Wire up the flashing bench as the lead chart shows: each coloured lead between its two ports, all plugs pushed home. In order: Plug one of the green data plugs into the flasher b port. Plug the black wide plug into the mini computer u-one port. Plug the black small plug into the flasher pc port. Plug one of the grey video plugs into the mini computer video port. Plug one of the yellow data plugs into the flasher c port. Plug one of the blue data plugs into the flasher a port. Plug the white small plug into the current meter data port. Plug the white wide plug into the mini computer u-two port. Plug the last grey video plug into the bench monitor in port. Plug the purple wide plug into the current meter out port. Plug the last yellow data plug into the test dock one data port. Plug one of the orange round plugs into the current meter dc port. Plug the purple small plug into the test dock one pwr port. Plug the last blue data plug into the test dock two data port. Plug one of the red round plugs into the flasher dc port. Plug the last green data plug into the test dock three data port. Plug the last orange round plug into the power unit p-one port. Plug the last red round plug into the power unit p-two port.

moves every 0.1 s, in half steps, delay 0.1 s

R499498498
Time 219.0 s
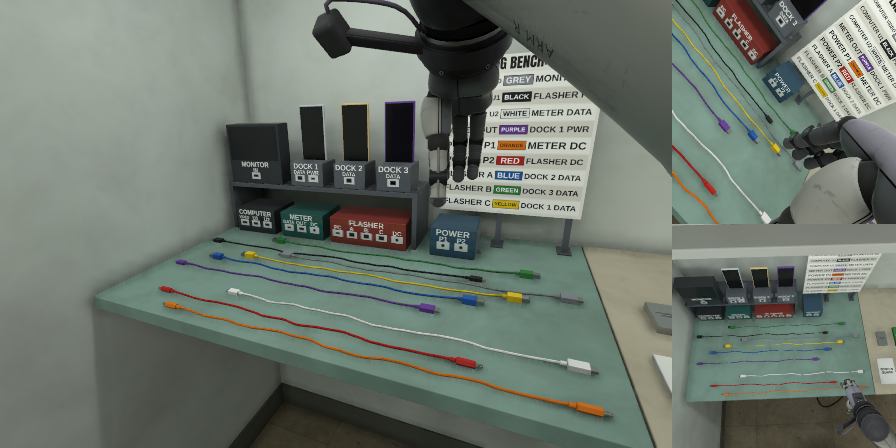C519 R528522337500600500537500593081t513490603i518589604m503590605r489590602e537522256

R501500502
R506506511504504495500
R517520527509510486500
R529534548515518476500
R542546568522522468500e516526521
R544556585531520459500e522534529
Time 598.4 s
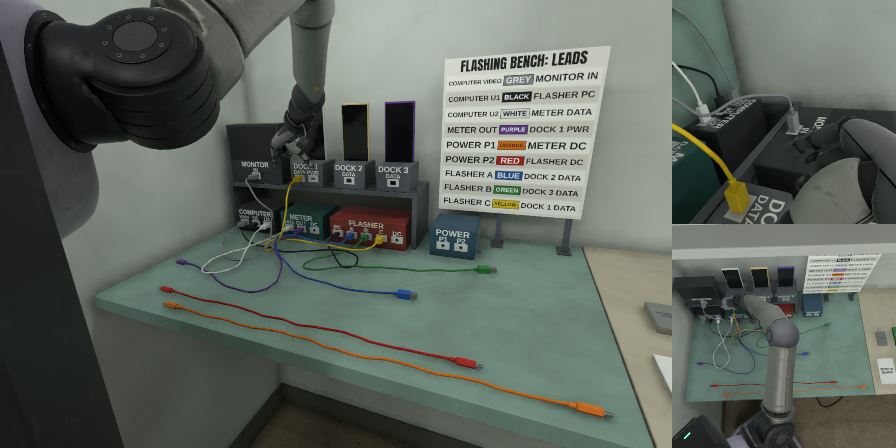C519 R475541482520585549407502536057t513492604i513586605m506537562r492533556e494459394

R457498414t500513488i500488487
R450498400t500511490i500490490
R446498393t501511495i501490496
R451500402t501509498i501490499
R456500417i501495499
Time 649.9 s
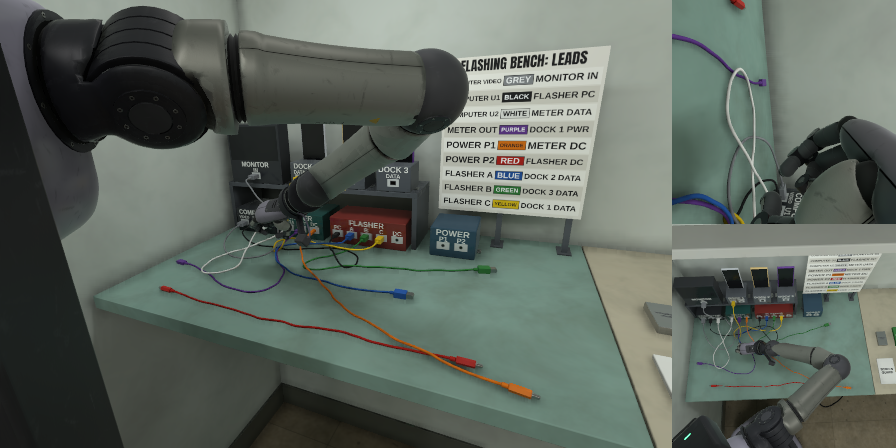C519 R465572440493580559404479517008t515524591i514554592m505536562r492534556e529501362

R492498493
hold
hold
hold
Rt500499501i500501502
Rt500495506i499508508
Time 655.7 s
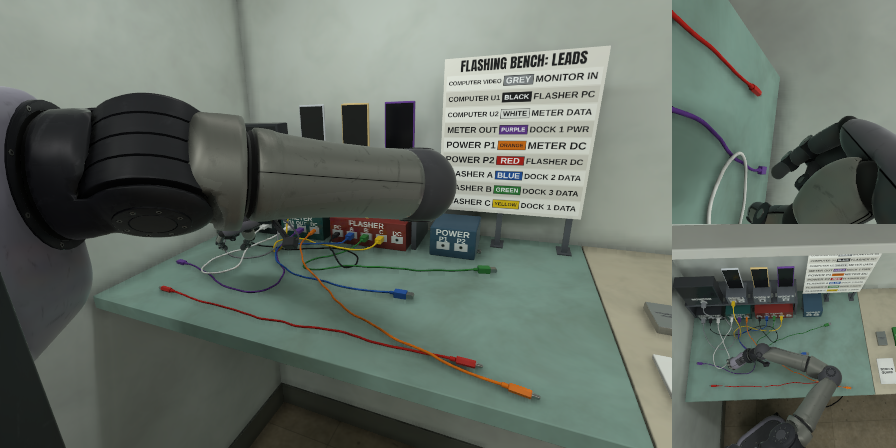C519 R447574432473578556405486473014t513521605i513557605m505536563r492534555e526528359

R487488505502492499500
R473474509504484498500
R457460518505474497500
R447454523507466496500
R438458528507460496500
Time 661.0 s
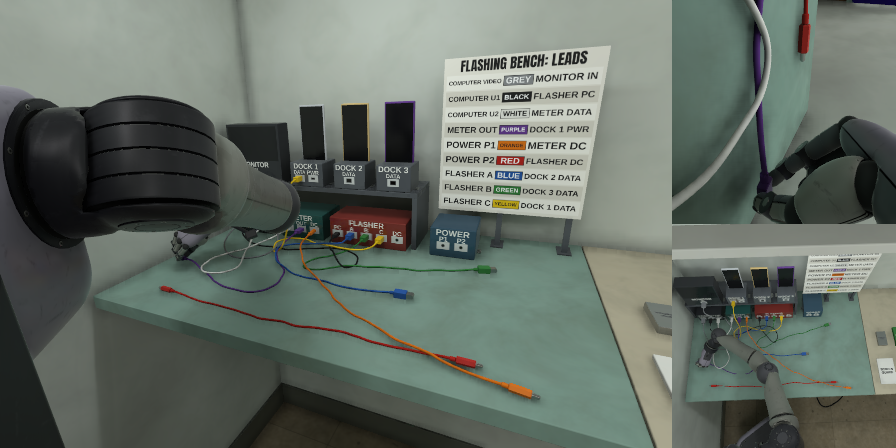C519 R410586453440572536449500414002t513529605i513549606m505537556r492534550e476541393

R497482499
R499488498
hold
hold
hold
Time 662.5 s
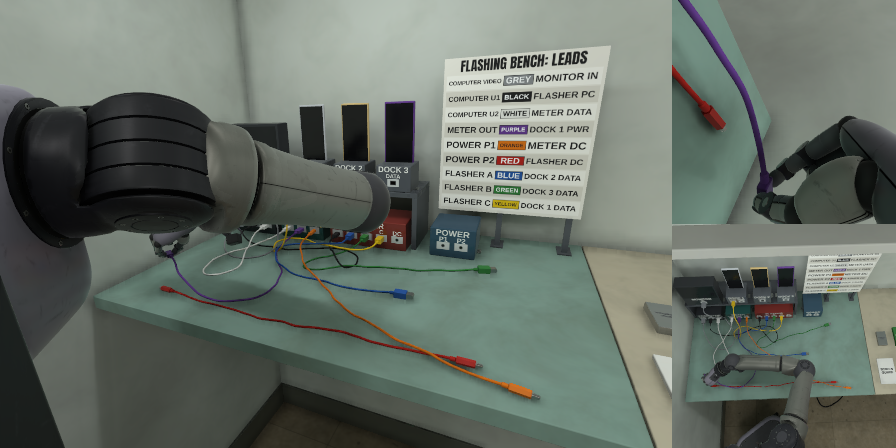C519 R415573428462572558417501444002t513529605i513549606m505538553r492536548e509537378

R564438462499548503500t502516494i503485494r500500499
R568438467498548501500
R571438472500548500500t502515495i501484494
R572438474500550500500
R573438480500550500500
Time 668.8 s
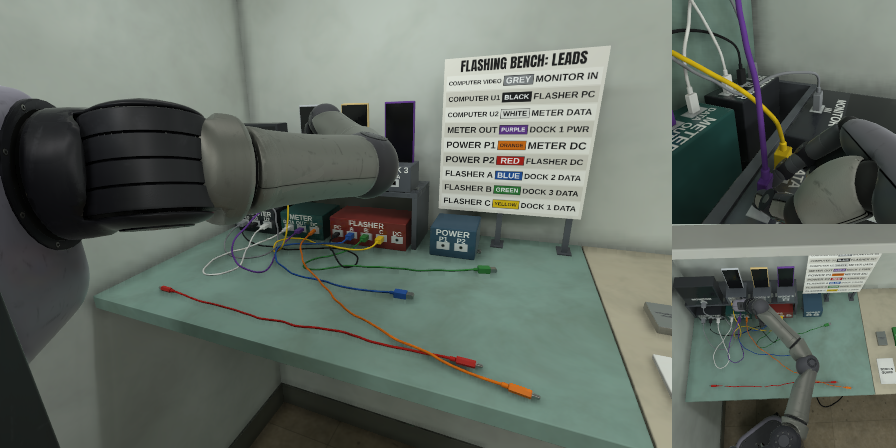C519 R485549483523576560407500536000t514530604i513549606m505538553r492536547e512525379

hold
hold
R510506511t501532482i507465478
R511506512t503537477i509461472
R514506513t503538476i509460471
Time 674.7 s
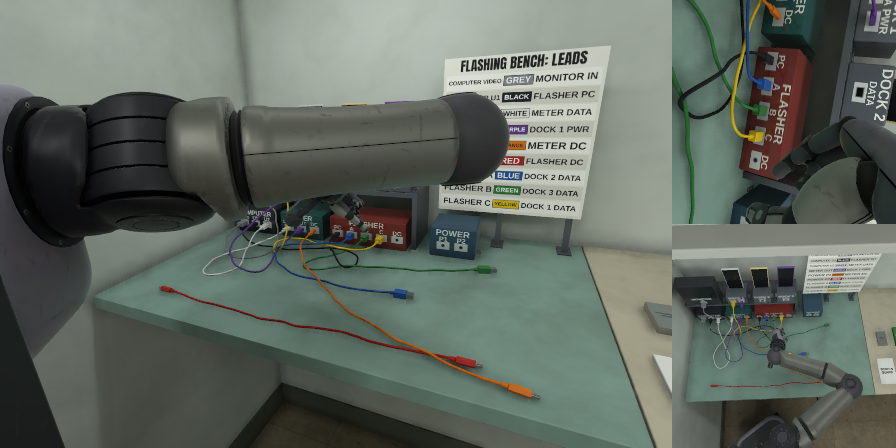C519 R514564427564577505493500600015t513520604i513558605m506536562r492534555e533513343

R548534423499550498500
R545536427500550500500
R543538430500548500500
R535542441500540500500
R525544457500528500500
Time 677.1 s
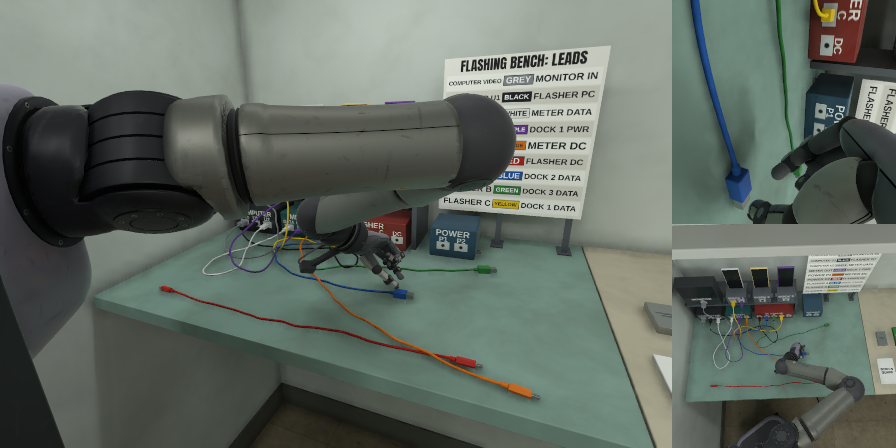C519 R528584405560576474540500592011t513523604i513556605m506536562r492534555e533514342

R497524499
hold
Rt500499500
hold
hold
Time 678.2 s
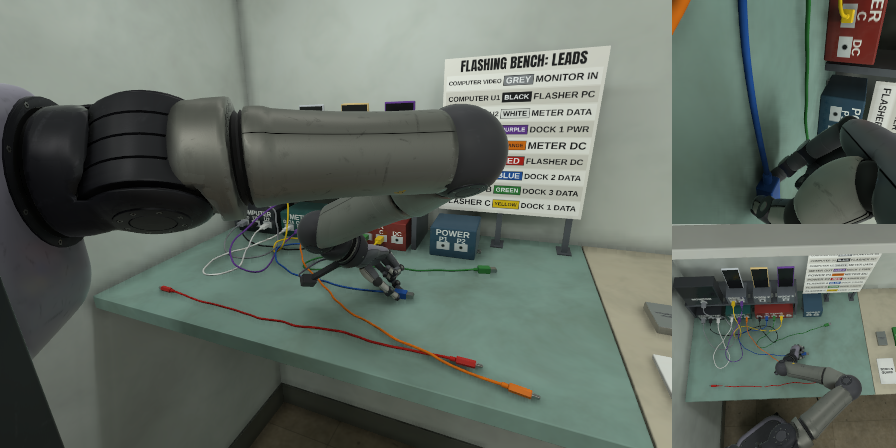C519 R528589405560576475539500592005t512527605i513553607m506536562r492534555e533516344

Rt501505498i502491497
Rt502512495i503484494m500500498r500500498
Rt502520492i504477490m500500497
Rt502522491i504477489r500500497
R499498498i504477490m500500497
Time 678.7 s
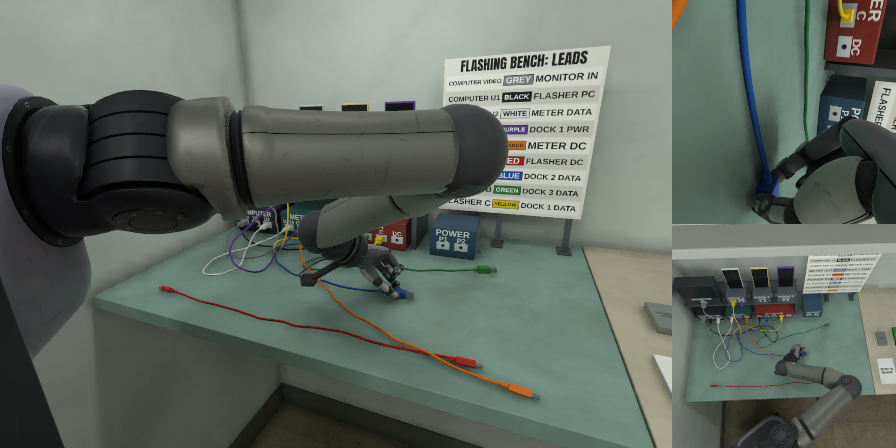C519 R528589405560576475540499592003t513528604i514550606m506536560r492534553e533516343

R497496499t503521492m500500497r500500498
R497488499r500500498
R498478501t503515495i503483494m500500497r500500498
R498472501t502510497i502489496r500500498
R498470501m500500497r500500498
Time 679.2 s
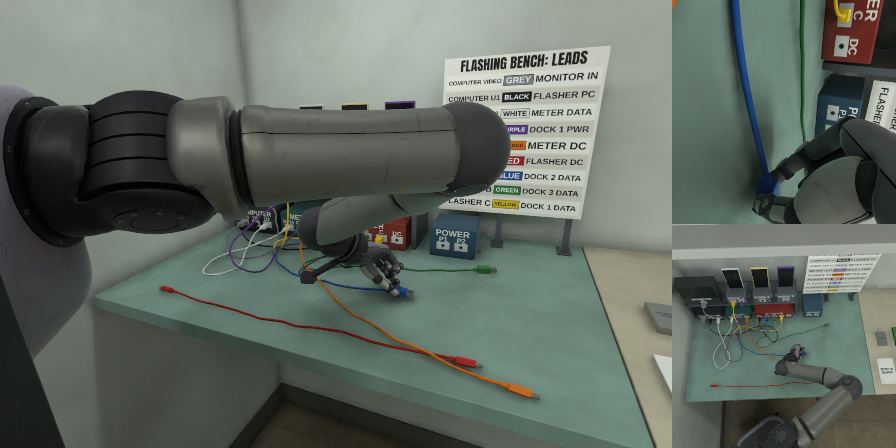C519 R528587405560576474539500592003t512528604i514550606m506537556r492534550e533515343

R498472501r500501498
R498476501m500501498
R500482500
hold
Rr500501499
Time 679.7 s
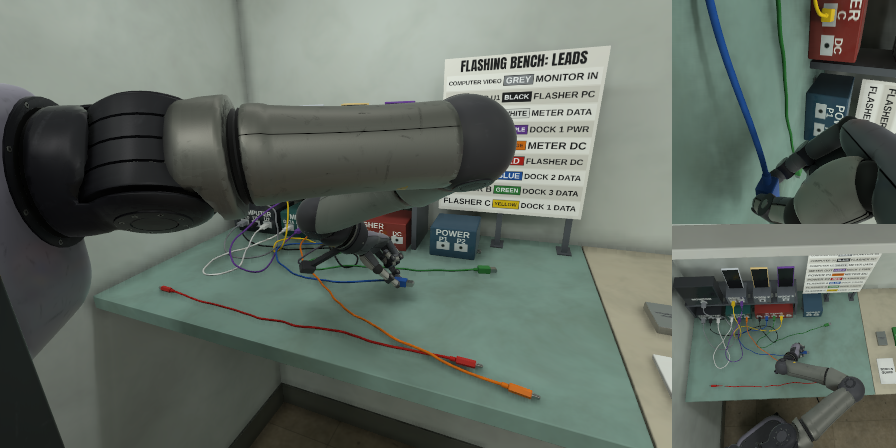C519 R528583405560576475539500592004t513527604i513550606m506537553r492535548e533514341

R497498499
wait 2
R493492508500492500500
R488482520500484500500
R479470533500472500500
R474460541500464500500
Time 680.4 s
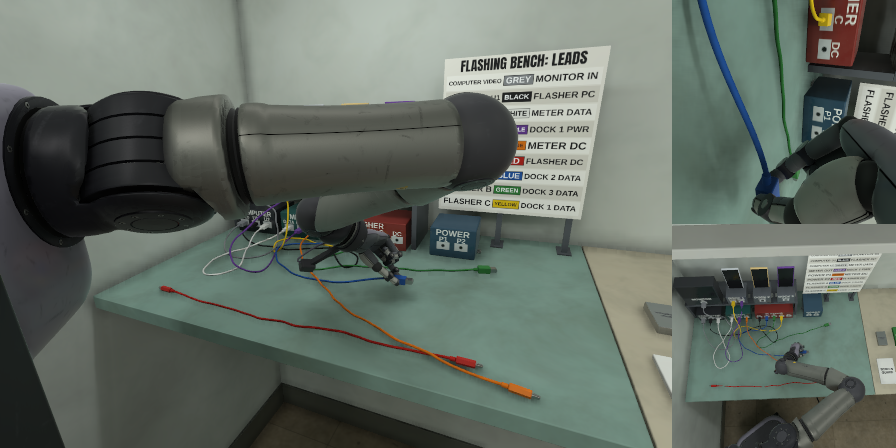C519 R527582406560576476536500593004t513527604i513550606m506538553r492536547e533513341

R470456547500456500500
R471452552500454500500
R469452552501452502500
R469450552501452502500
R469450552500452500500
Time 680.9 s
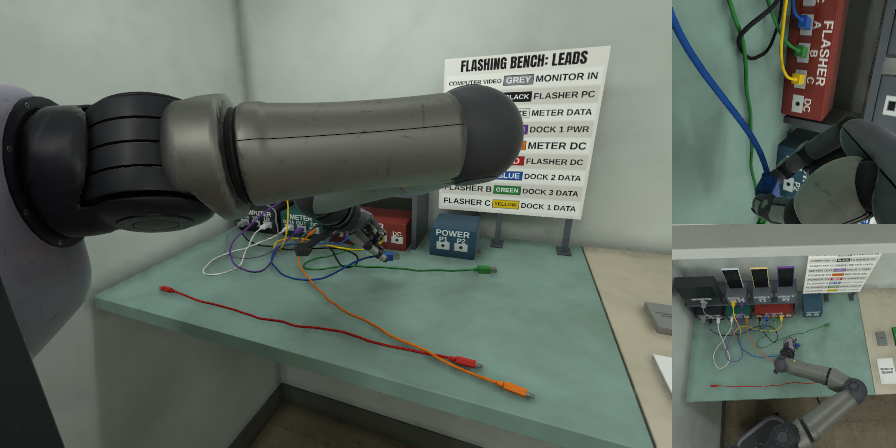C519 R522573416564576494509500600004t513527604i513550606m506538553r492536547e533512338

R469452552500452500500
R470452554500452500500
R470452554500452500500
R470450554501452502500
R471450553501452502500t503513496i502487496
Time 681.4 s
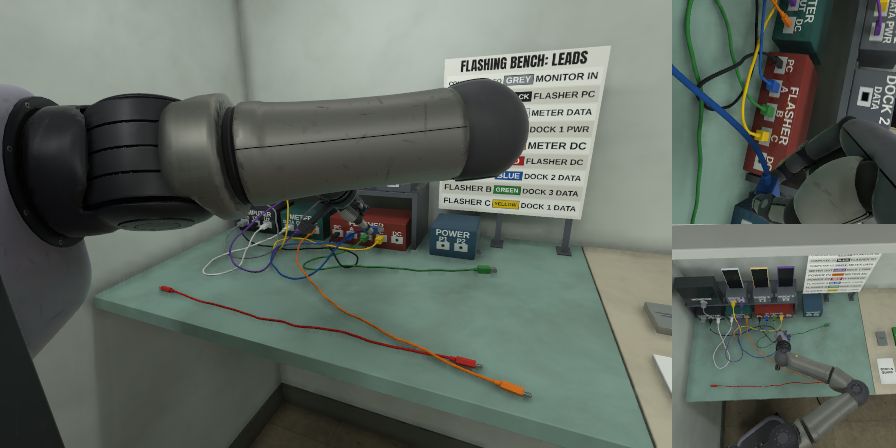C519 R516564427563576515476501597004t513527604i513550606m506538553r492536547e534511337

R470450554503450501500t503515495i502485495
R471450553502450499500t503517494i503483494
R471450553502452499500t502519493i503481492
R471450553500452500500t503521492i504479491
R471452553500452500500t503522491i502477489
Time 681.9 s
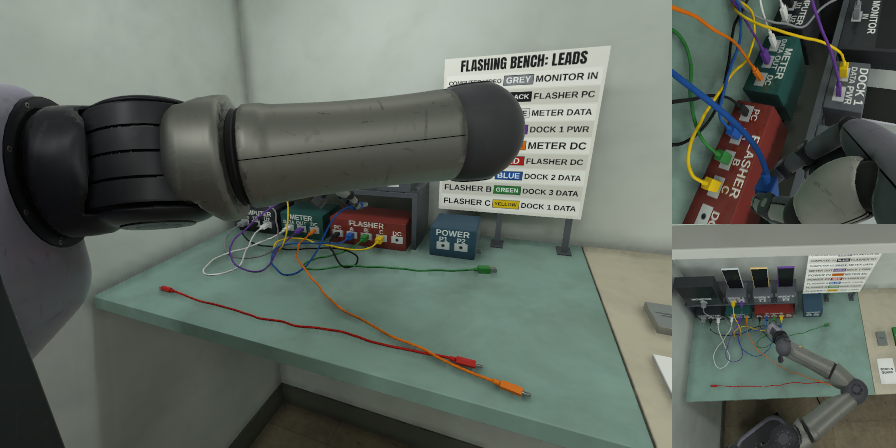C519 R510554439554576535445500583003t514528604i515550606m506538553r492536547e533511339

R471450556501450502500i502478490
R471452556501450502500
R473452557503452501500
R475462560502452499500
R482474566502456499500
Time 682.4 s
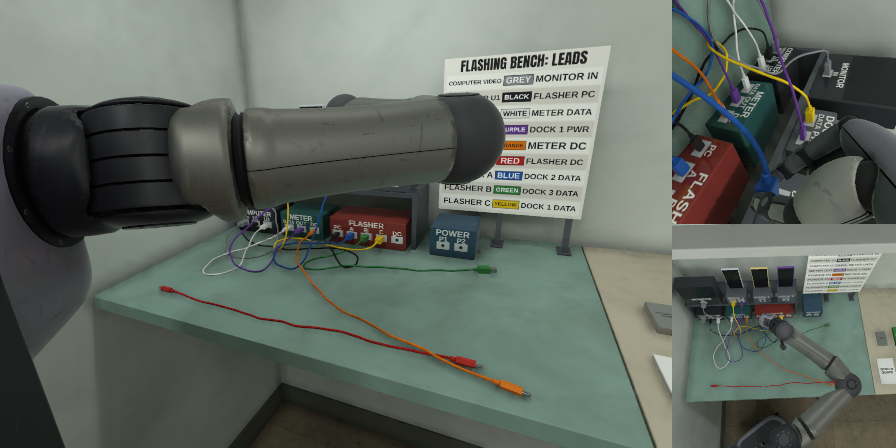C519 R504545450539577551421500561003t514528604i514549606m506538553r492536547e532513346

R492498563500468500500
R504516555500480500500
R507522535e486518530
Rt502518493i503481492
R500504504502500499500t501512496i502487495r499501499
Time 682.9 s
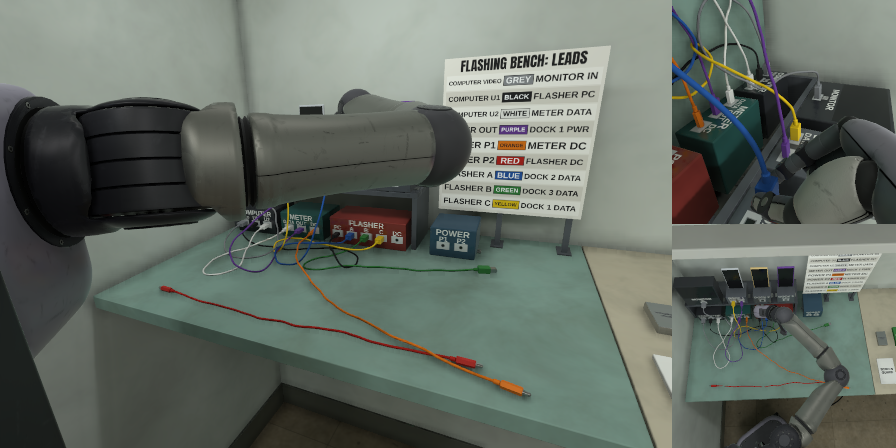C519 R503544462527577558410500543003t514528604i514549606m506538553r492536547e528516357

Rt501510497i501490497
hold
hold
Ri501488496
R499498498
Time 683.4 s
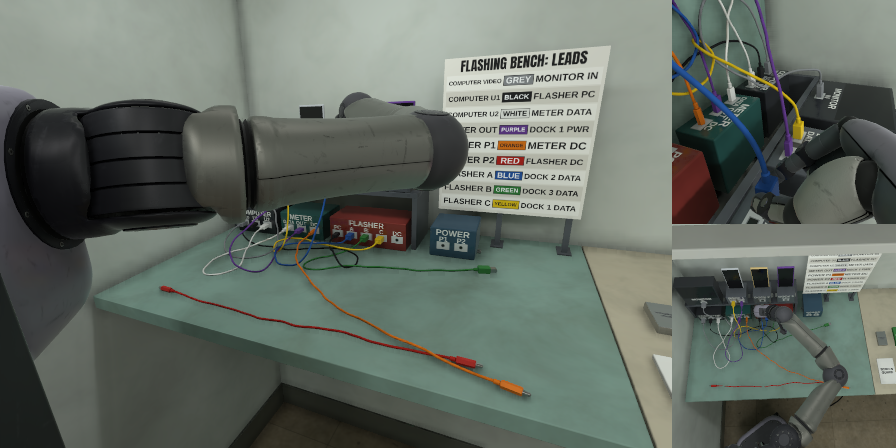C519 R503545463527576558410500543004t514528604i513550606m506538553r491537546e528517358

R501498497
hold
hold
hold
hold
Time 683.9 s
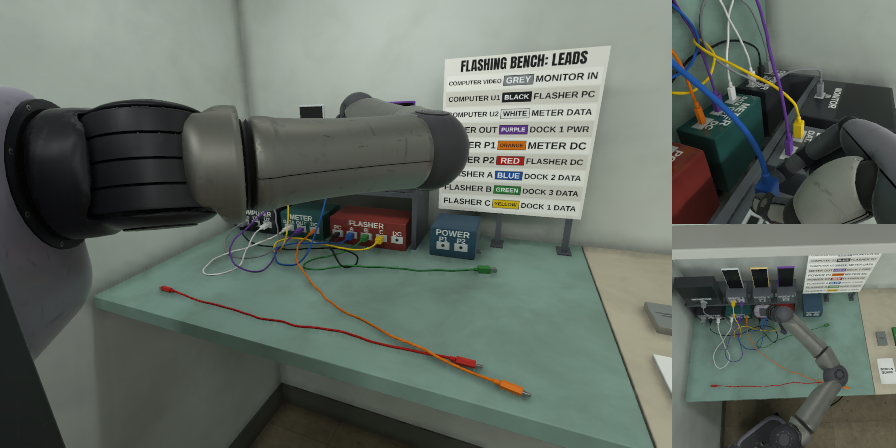C519 R503545463528576558410500543004t514527604i513550606m506538553r491537546e528517357

hold
R501516506495494503500
R506530515491490505500
R512534528490488503500
R515524533
R511510526
hold
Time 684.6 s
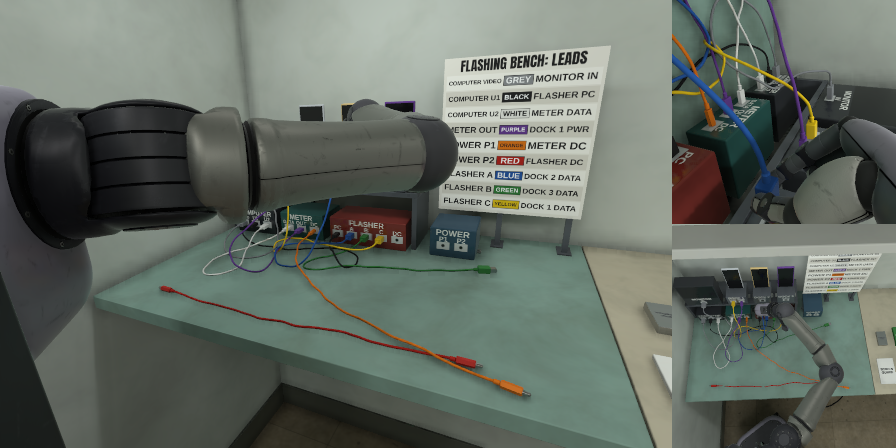C519 R505550466523579556407500538004t514527604i513550606m506538553r491537546e526519362

hold
hold
R497498499
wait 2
R501498502504500503500t500511497
R503498505
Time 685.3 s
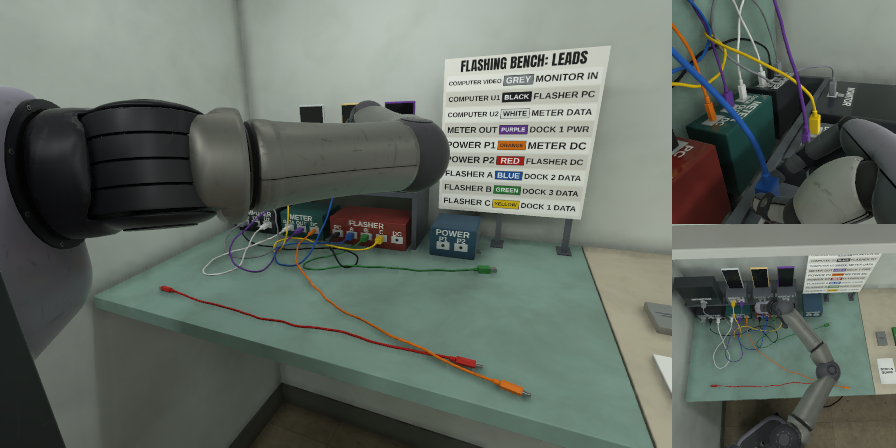C519 R506550468523579556407500538004t514527604i513550606m506538553r491537546e525520364

R505498509504500503500
R505498509
R503498510
R503496510
R502496508
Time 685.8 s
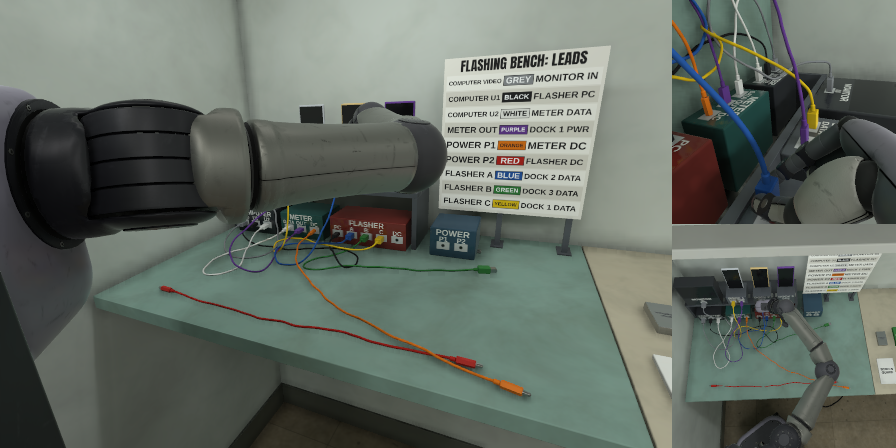C519 R507550470522579558407498537004t513527605i513550606m506538553r491537546e524520365

R502498508t500512496i502488496
Rt500514495i503485495
R503500505t500516494i503483494
Rt500518493i503481492
Rt500519493i503479491
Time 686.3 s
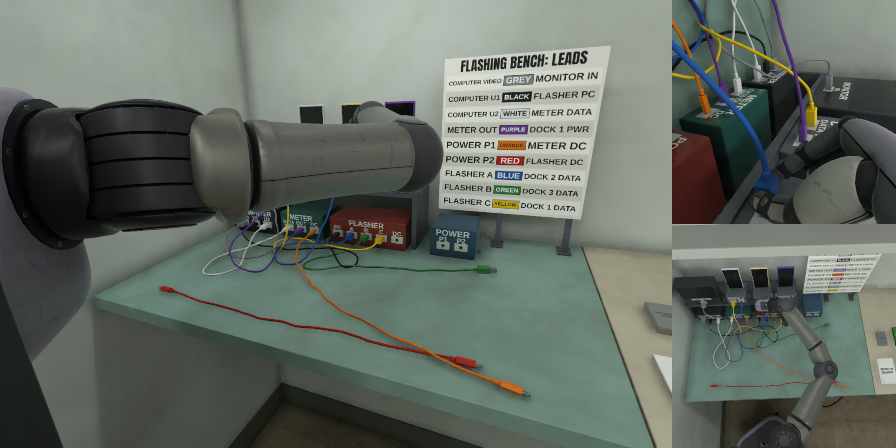C519 R507550471522579558407498537003t514528604i514550606m506538553r491537546e524520366

Rt500521491i504477489
hold
R503500505t502531484i507468482r500499501
R505502506t503538476i509461473
R507502510t504539476i510460472
R509504509t504539475i510460471
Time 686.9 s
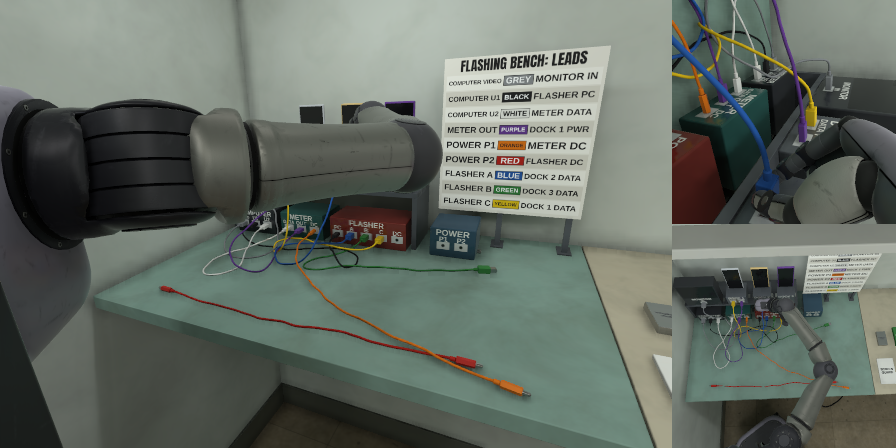C519 R507550471522579558407498537002t514529604i513550606m506538553r491536547e523520366

R509502509t504537476r500501500
R510502511
R512502514t503536477i510457469
R512502514t502534479
R515504515
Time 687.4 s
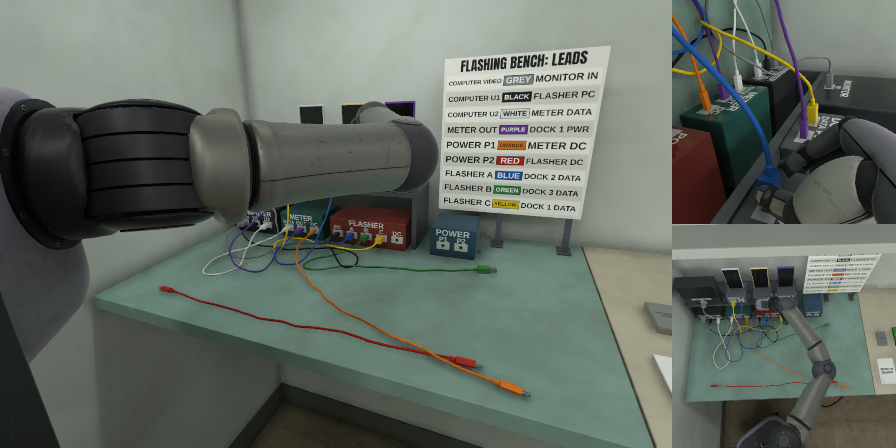C519 R508550472521579558407498537000t516532603i513552606m506538553r491537547e523520367

R512504514
hold
Rt500532480i510454468
hold
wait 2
R511504512502498499500
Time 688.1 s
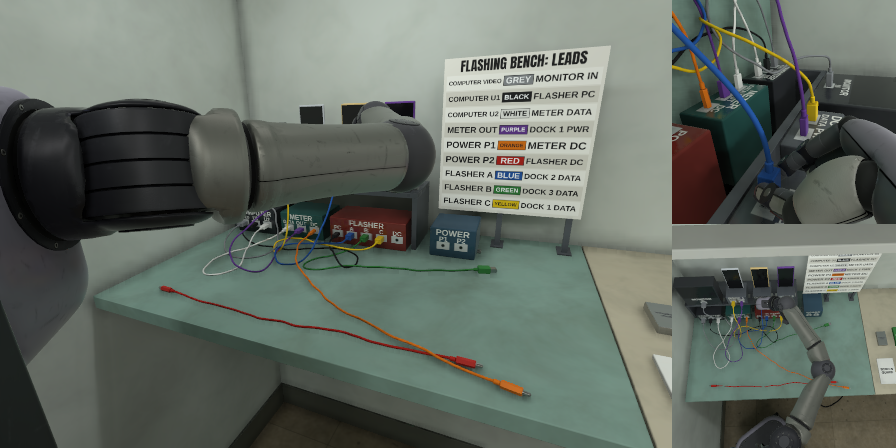C519 R508550472521579558407498537000t517533602i513553606m506538553r491537547e522520368

R514504513502496499500t499532480i510454467
R516506514502496499500
R516506514502496499500t502533478i510455469
hold
hold
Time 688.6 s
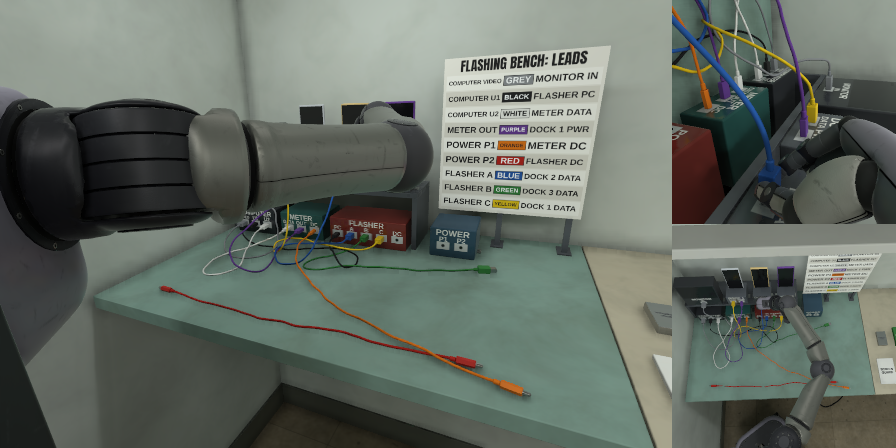C519 R509550473519579559406498533000t517535602i513554607m506538553r491537547e522521369

R512506514500502500500t500530480
hold
hold
hold
hold
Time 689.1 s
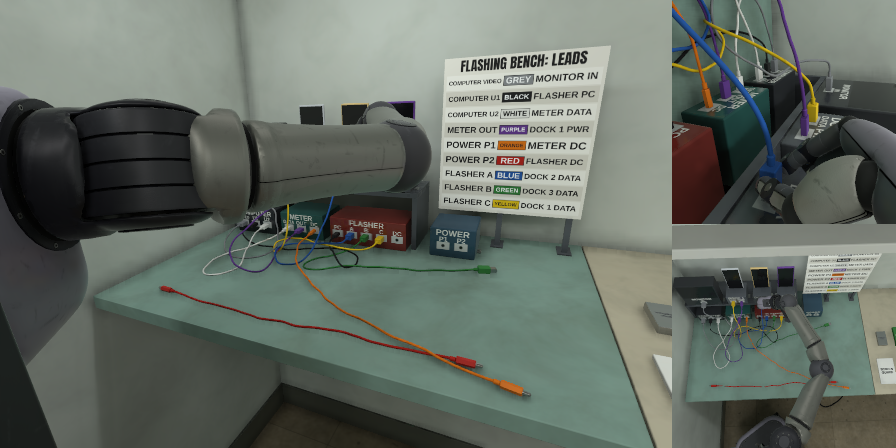C519 R509550473518579559405498532000t519537601i513556607m506538553r491537547e521521369

R512506514e494508505
R515506515t499528482i511452468
Rt500529481i511453469
R515508515
hold
hold
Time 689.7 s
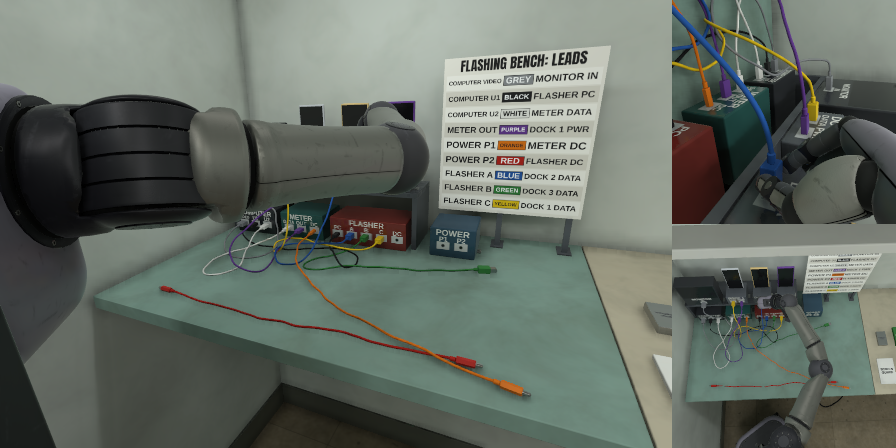C519 R510550473518579559405498532000t520538601i512557607m506538553r491537547e521522370

hold
R512506514
R513506516
R515506515
R516506517
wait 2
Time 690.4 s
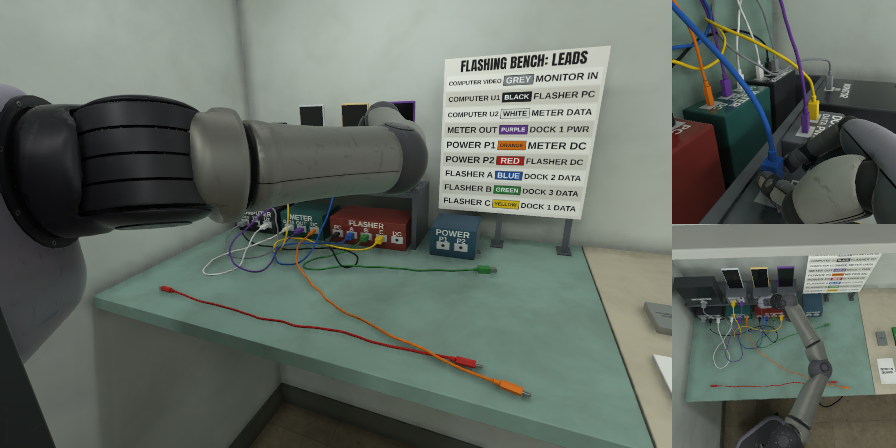C519 R510550473518579559405498532000t521540600i512559607m506538553r491537547e520522370

hold
hold
hold
hold
hold
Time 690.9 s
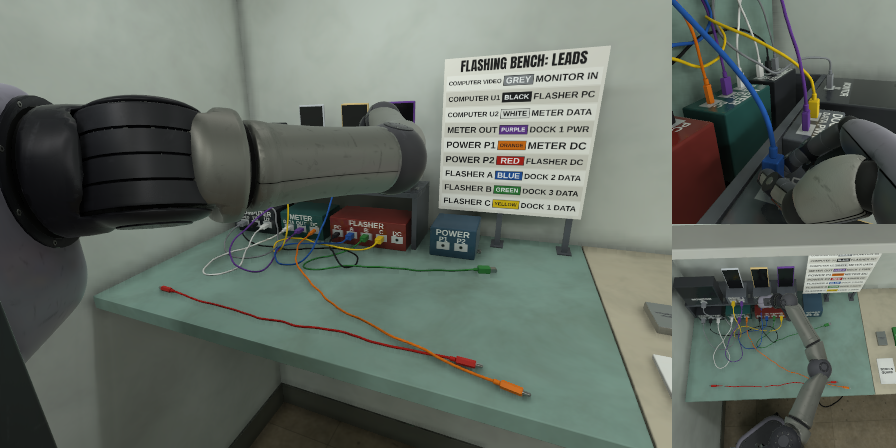C519 R511550474518579559405498532000t521541599i512559607m506538553r491537547e520522371

R506504508t497522486i511451472
R505502504t496518490i509455477
R500502500t495515492i508458480
R499500498t497511495i506468489
R499500498t499505498i501489498
Rt501502499i500502500
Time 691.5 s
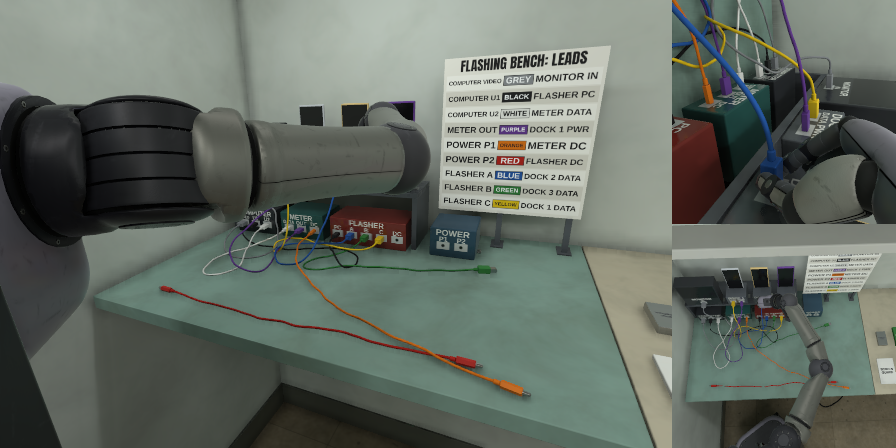C519 R510550474518579559405498532000t520538601i512558607m506537553r491537547e521521369

Rt501501498i500504499
Rt501499499i500504499
R497500499t500497499i500504499
Rt496488503i501501500m500499504r500499503
Rt493484504i501497500m500499506r501498505
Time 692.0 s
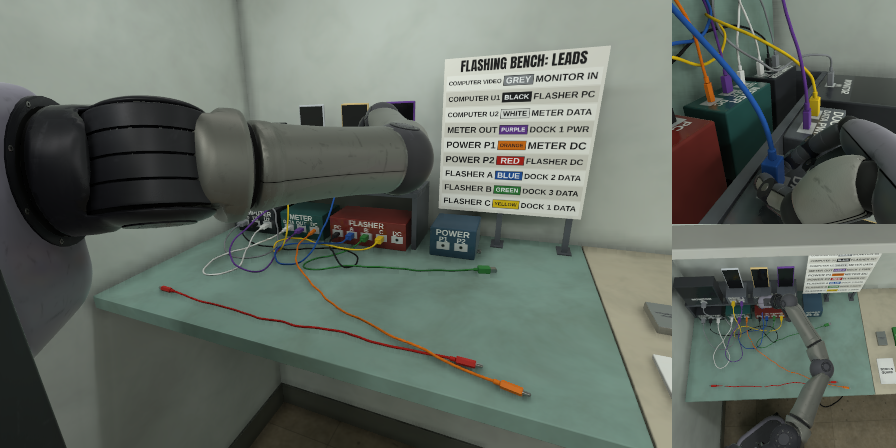C519 R511550474519579559406498533001t521537600i512563606m506537553r491537547e522521369

Rt493487504i501495500m500499507r501498505
Rt495493502i500495499m500500505r501498505
Rt497497501m500500504r500499504
Ri500496499
Rt497498500
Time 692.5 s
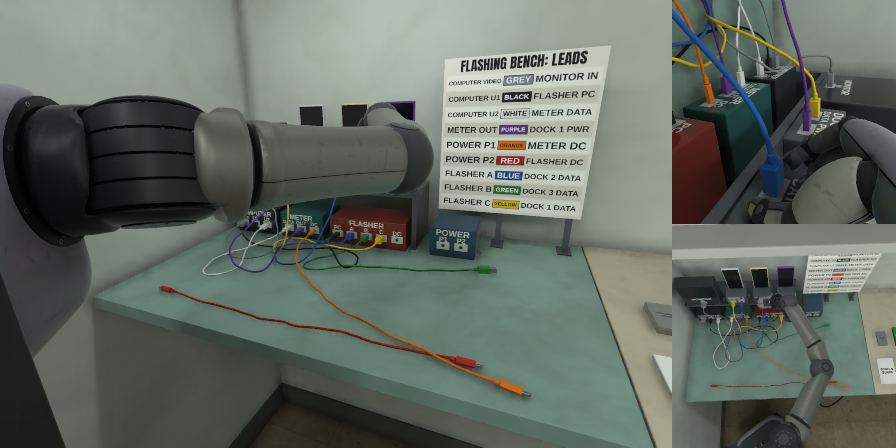C519 R510551473519579559406498533013t515523604i512560606m506536561r492534554e522521369

hold
Rt496497500i500497499
R496498497i500496499
R492496493t496497500
R485496490t496497500
R482496487i501497500
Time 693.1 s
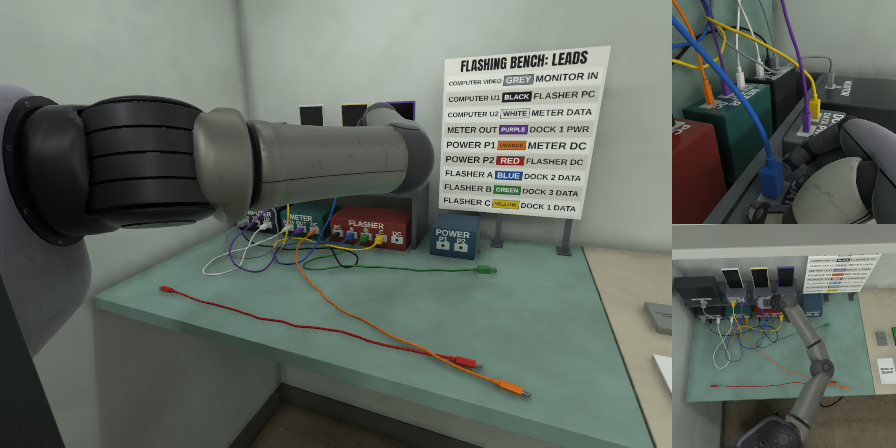C519 R510550473519579559406498534014t513521604i512558605m506536562r492534555e522521368

R482496487t499500500
Rt501501500i500499500
Rt502502500i500501500
Ri500502500
Rt501501500
R497498499t501504500i500496500
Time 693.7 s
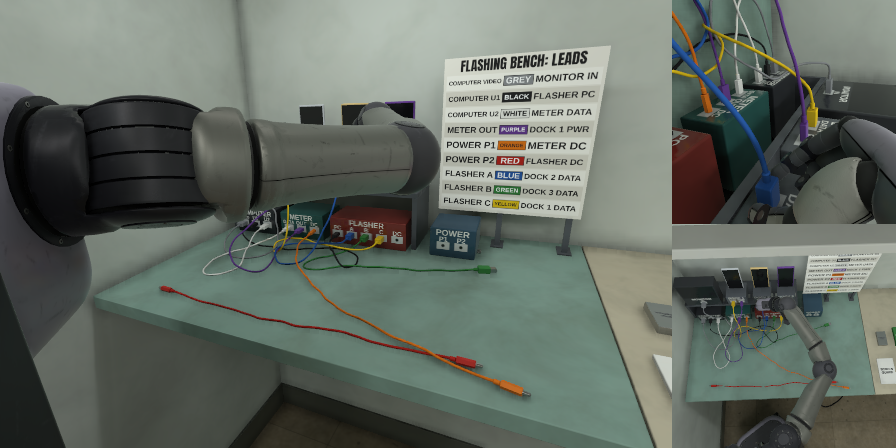C519 R508550471519579559406498534013t512521604i513557605m506536562r492534555e523521367

Ri500496500
Rt500504500
Rt500504500i500496500
Ri500496500
Rt500504500i500496500
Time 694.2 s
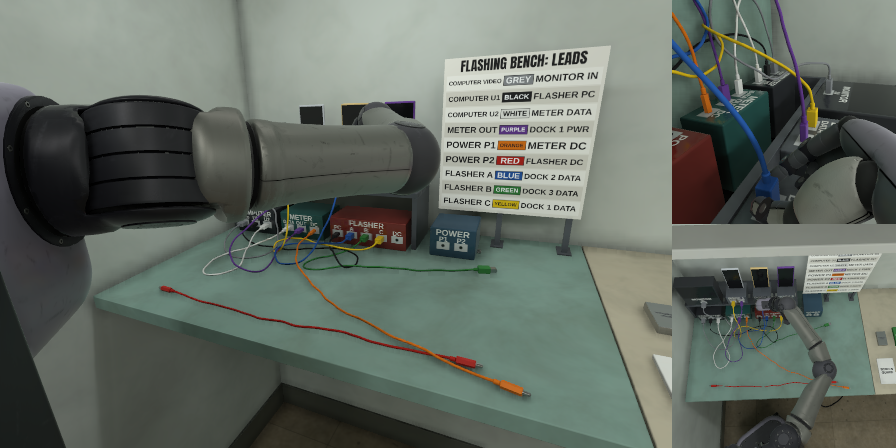C519 R508550472519579559406498533006t513526604i513553605m506536562r492534555e523521367

Rt500504500i500501500
Rt500503499i501495499
Rt501511496i502487495m500500498r500500498
Rt502518493i504479492m500500497
Rt502519493i504479491r500500497
Rt502519493m500500497
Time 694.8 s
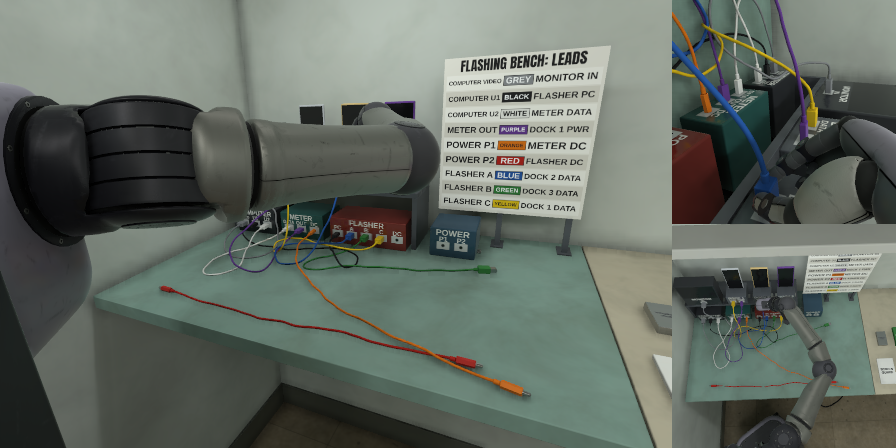C519 R508550472519579559406498534003t514528604i519550605m506536560r492534554e523521367

Rt501520492m500500497r500500498
Rt503520492r500500498
Rm500500497r500500498
hold
Rt504524489i504477489m500500497r500500498
R501498502t506535480i507466479
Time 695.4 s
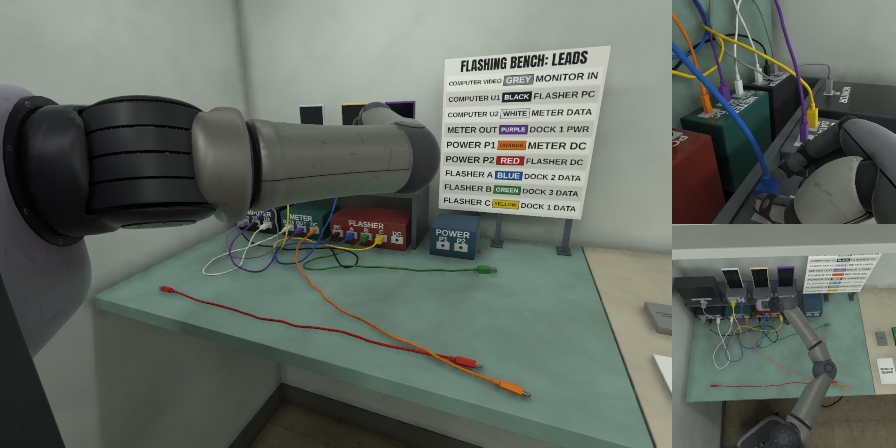C519 R508550471519579559406498533003t512528604i513550605m506537555r492534550e523521367

R503498505t507538476i509464475m500501498r500501498
R504498507t507538476i508463474
R505500509
R508500511i509462474r500501499
R509502513
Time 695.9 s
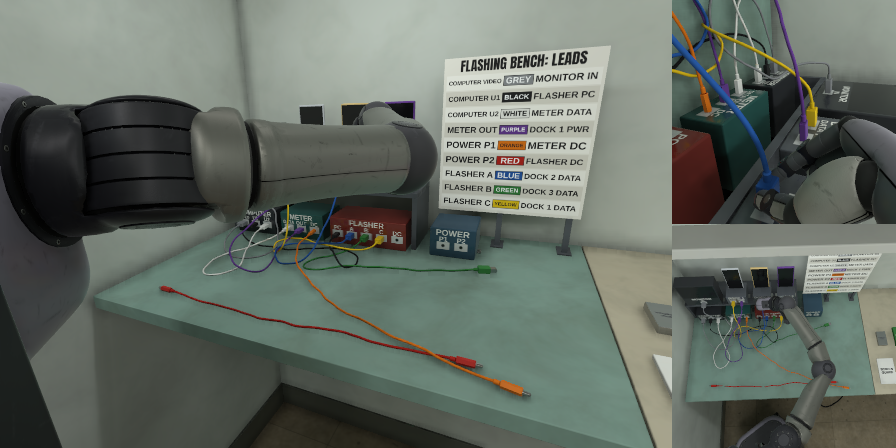C519 R508550472519579559406498533001t514530603i513550605m506537553r492535548e522521367

R510500515
R512502514t505536478i509461473r500501499
hold
hold
R508502511t502534479i509460472
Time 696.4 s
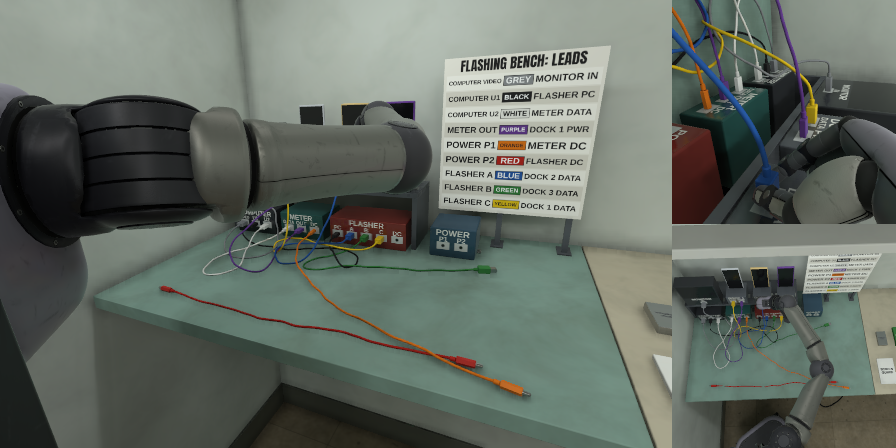C519 R509550473519579559406498533000t516532603i513552605m506537553r492536547e521521369

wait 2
R503502505t500531482i508461476
R500502500t499527485i507464479
R497500495t499525487i507466481
R495500491t499523489i506468483
Rt499522490i506469485
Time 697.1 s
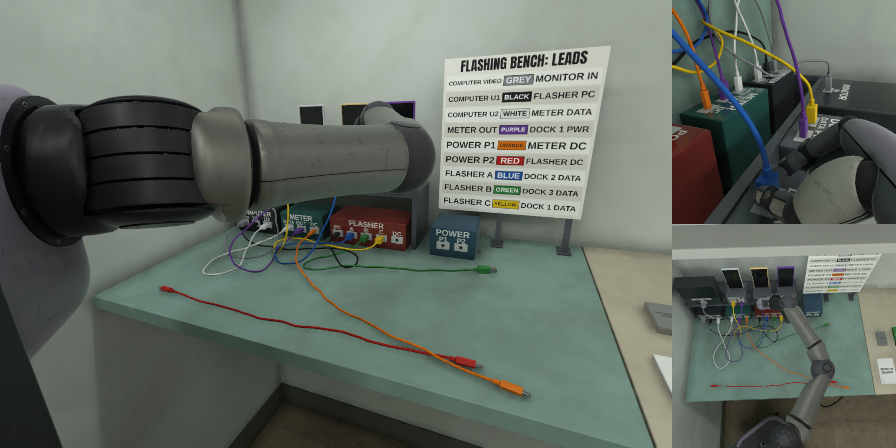C519 R509550472519579559406498533001t515531603i513552605m506537553r492536547e522521368

Rt499522490i506471485
R497498495t500522490i506472486
Rt500522490
Rt500521491
Ri505473487
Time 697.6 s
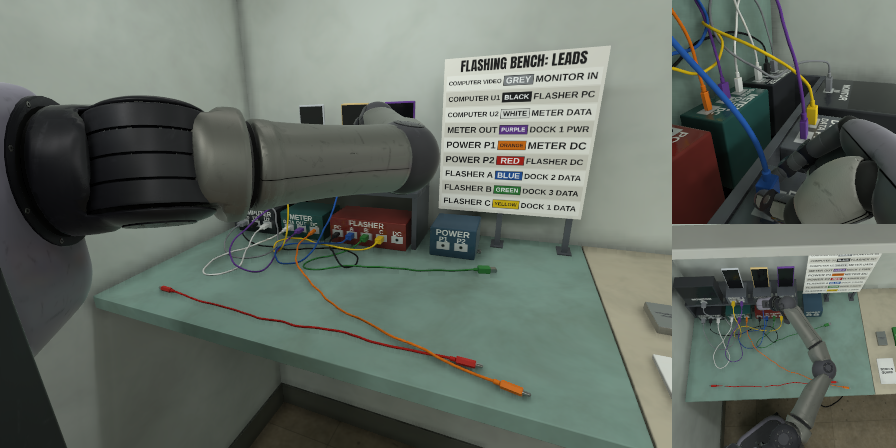C519 R508550472519579559406498534002t513530604i513551605m506537553r492536547e523521367

Rt500511496i502485495
Rt501500500i500501500
Rt500499500i500502500
Rt500497500i500502500
Rt500497500i500503500
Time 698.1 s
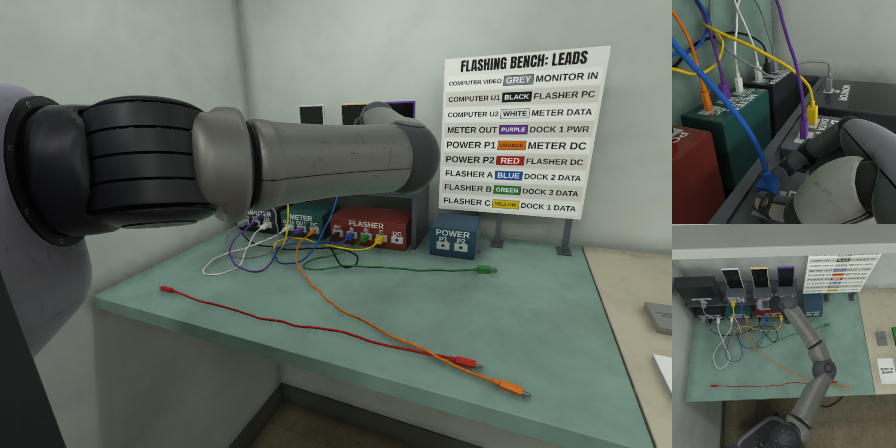C519 R508550472519579559406498534005t513529604i513554606m506537553r492536547e523521367

Rt500494500i500504499m500500502r500499502
Rm500499504r500498505
Ri500501499m500500505r500498506
Rm499500505r500498505
Ri500499500m499500505r500499504
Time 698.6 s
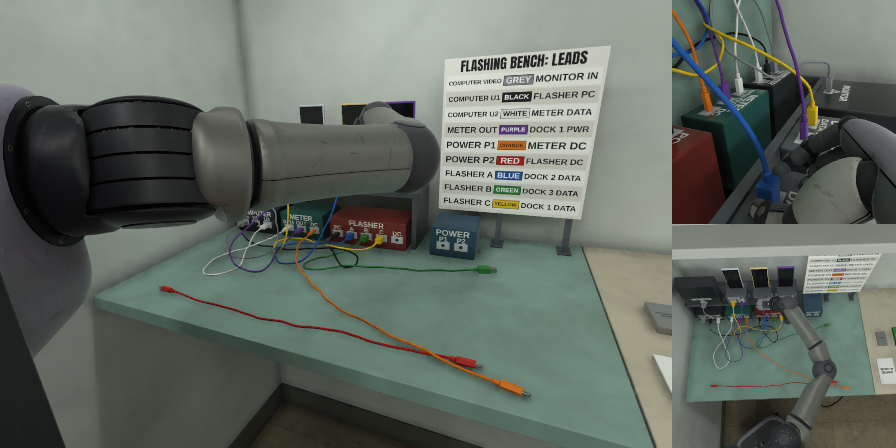C519 R508550472519579559406498534012t513523604i513558605m506537557r492534552e523521367

Rr500500503
Rt500499501
Rm500500502
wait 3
R494478489
R489460479
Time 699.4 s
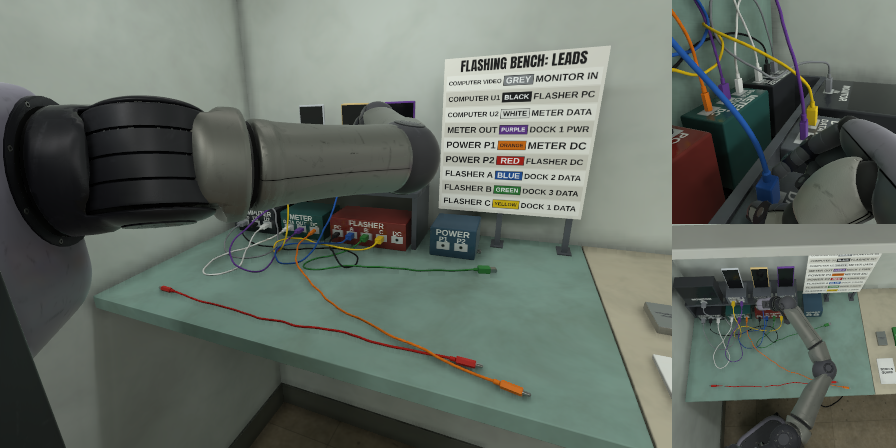C519 R508550472519579559406498533013t513521605i513557605m505536562r492534555e523521367

R485444472
R484444470
R488458477
hold
hold
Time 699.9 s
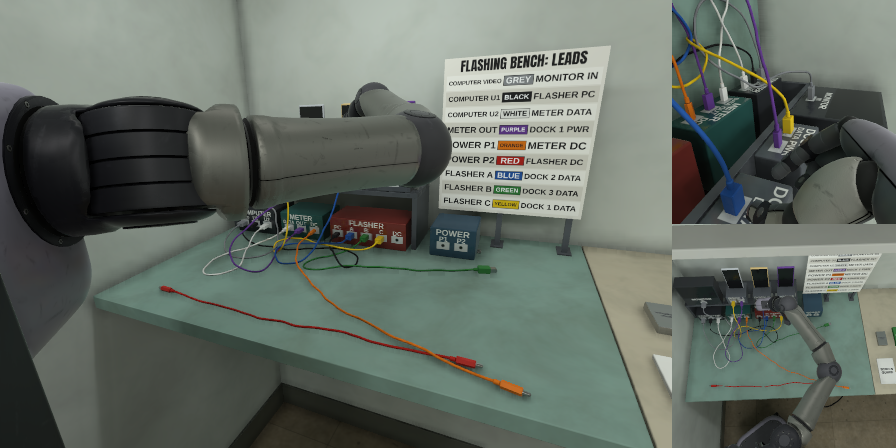C519 R506541467519579559406498534013t513521605i513557605m505536562r492534555e525518363

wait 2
Rt500499500i500501501
Rt499493501i499509502
Rt499481501i499520501
Rt500473499i500527498
Rt501474497i501523497
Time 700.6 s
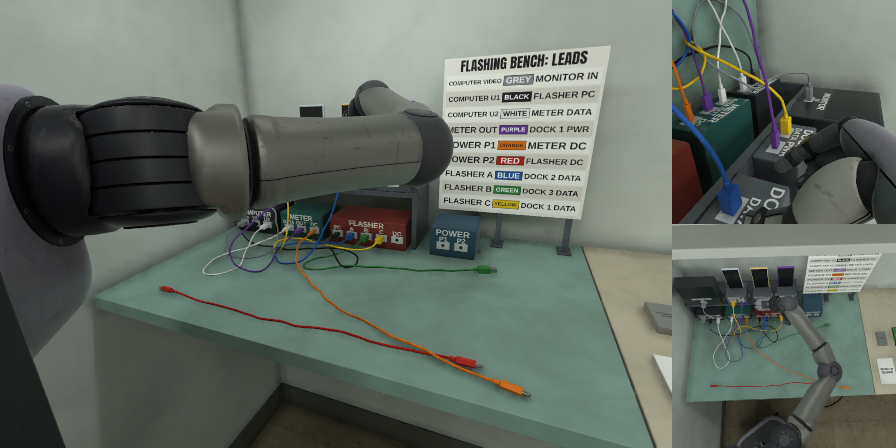C519 R506540467519579559406498534030t512511606i512570607m505537562r492534555e526517363

Rt501483497
hold
hold
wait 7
R479504486500492500500t500509500i500491499
R460512471497484499500t500514497i500484491
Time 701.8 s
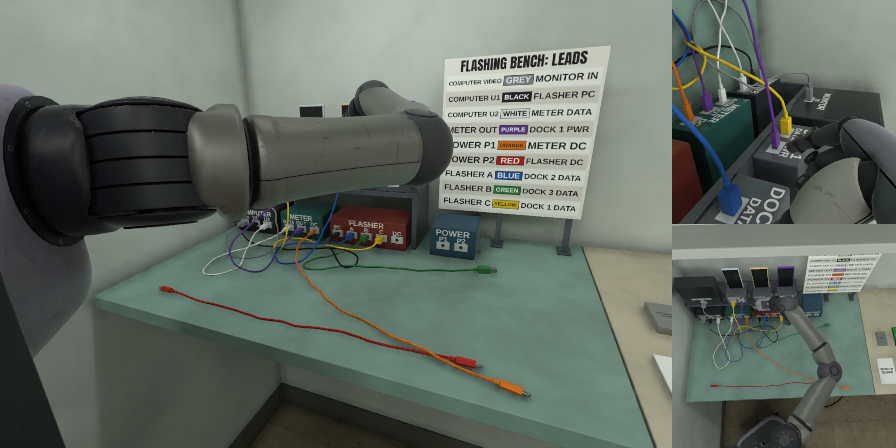C519 R506540467519579559406498533061t513489603i513589604m505537562r492534555e526517363

R432522452496472500500t500516490i500484489
R416530438494464501500t500513487i500489488
R401536428494458501500t500510490i500490494e509508475
R395538424494456501500t501511495i501490498
R391538421494454501500t501511498i501490500
